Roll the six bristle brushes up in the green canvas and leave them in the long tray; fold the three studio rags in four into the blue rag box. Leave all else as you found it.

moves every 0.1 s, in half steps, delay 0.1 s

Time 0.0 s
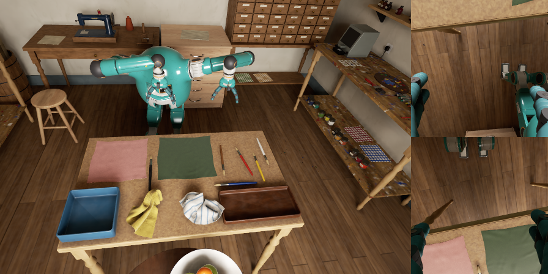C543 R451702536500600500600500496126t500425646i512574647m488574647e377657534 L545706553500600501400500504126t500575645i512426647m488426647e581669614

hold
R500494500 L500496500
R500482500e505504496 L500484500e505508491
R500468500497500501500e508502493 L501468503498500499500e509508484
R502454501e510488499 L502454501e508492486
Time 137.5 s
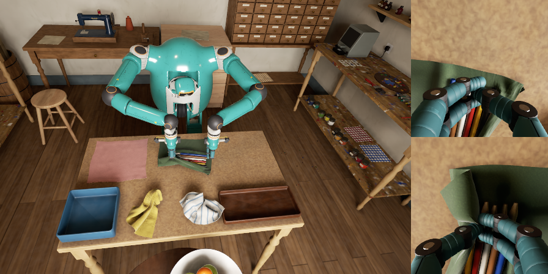C543 R472739464500600500489500599000t500495642i512507645m488505645e403666489 L523736464500600500509500400000t500498641i512499644m488501644e579665512

R498500506 L501508527t500501500i500501500m500500501
L501508525t500506503i500496502m500496502
R499500502 L501506517t500506502
hold
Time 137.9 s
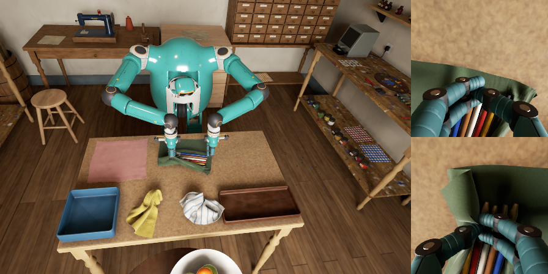C543 R472739464500600500489500599000t500495642i512507645m488505645e402666489 L523737469500600499510499401000t500499642i512498645m488499645e582666514

Lm500497501
L500500500t500506502i500497501
Lm500496501
L498498493500502500500t500508502i500495502m500494502
L496496484500504500500t500510502i500493502m500491502
L495494476500506500500t500518503i500485503m500484503
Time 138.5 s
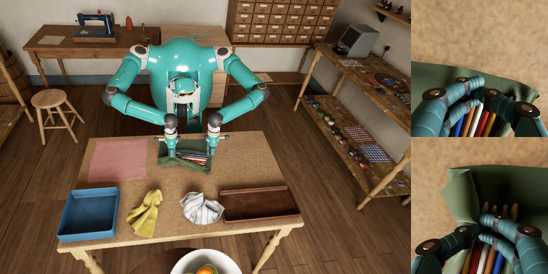C543 R472739465500600500489500599000t500495642i512507645m488505645e402666489 L523737469500600500510500400000t500500641i512498645m488499645e582666513

L496492472500508500500t500514504i500489503m500487503
L494492471500510500500t500515503i500487501m500485502
L494494471500510500500t500506501i500495500m500494500
L494496469500510500500t500508501i500492500m500492500
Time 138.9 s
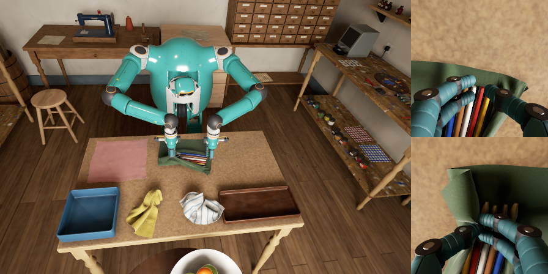C543 R472739465500600500489500599000t500495642i512507645m488505645e402666489 L522735463500600500504500400013t500516644i512486648m488486648e578665511

L492496469500510500500t500503500i500496499m500497499
L492498471500510500500t500504500i500495499m500495499
L491502474500510500500
L491504474500510500500t500503500i500497500m500497500
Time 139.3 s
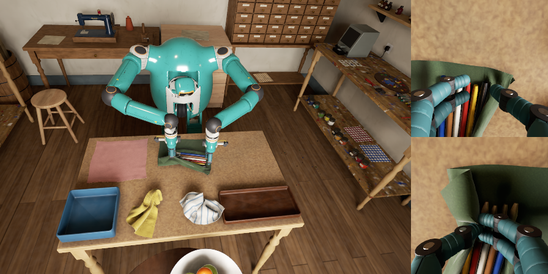C543 R472739465500600500489500599000t500495642i512507645m488505645e402666489 L520735456500600500495500400027t500523645i512479647m488479647e572665508

L489506472500510500500i500497500m500497500
L490506470500512500500i500498500m500498500
L491506473502512501500t500502501
L491506474502510501500t500501501
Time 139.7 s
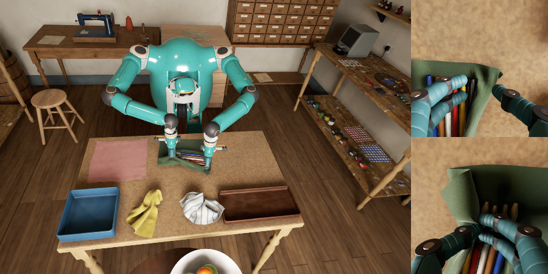C543 R472739465500600500489500599000t500495642i512507645m488505645e402666489 L518736450500600501488501401032t500525645i512476647m488476647e567666506

L490506478500508500500t500502501i500498500m500498500
L493506481500508500500t500501500
L496504486500506500500m500499500
L496502493
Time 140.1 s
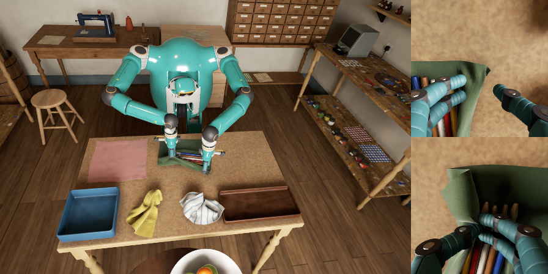C543 R472739465500600500489500599000t500495642i512507645m488505645e402666489 L516737445500600502481502402035t500527646i512474647m488474647e560667504

hold
hold
L502504499
L503510497500496500500
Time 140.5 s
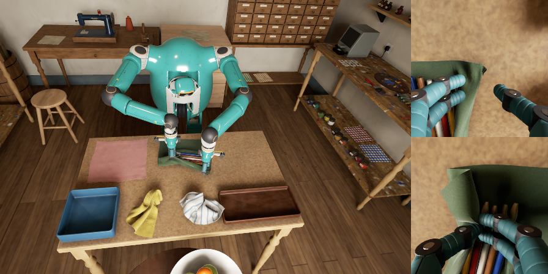C543 R472739465500600500489500599000t500495642i512507645m488505645e402666489 L515737444500600502480502402036t500527645i512474647m488474647e559667503

L506514495500494500500
L506514495500494500500i500501500
L506514495500494500500
L505514497500494500500
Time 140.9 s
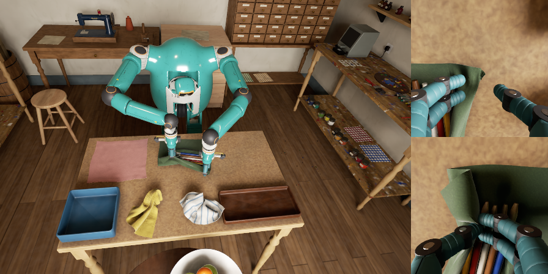C543 R472739465500600500489500599000t500495642i512507645m488505645e402666489 L516740443500600502483502401036t500527645i512474647m488474647e558668503

L507512498
L506512500500498500500
L503510503
L502506507
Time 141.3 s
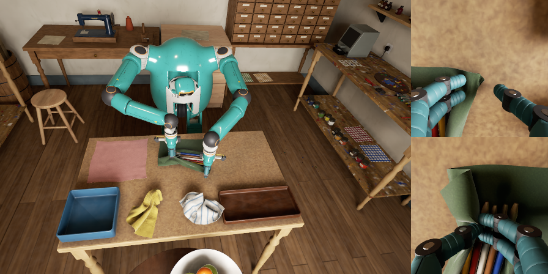C543 R472739465500600500489500599000t500495642i512507645m488505645e402666489 L517742443500600502486502401036t500527645i512475647m488474647e558670504

L502504509
L502506509
L498506506
L499506502
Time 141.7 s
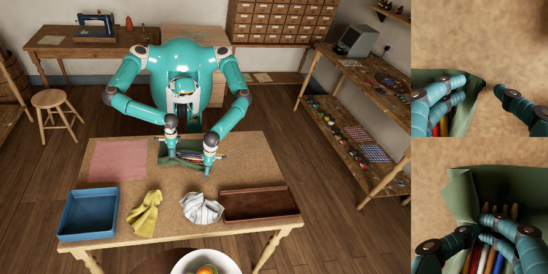C543 R472739465500600500489500599000t500495642i512507645m488505645e402666489 L518744445500600502486502401036t500527645i512475647m488474647e560671504

L500508500
L500508500
hold
hold
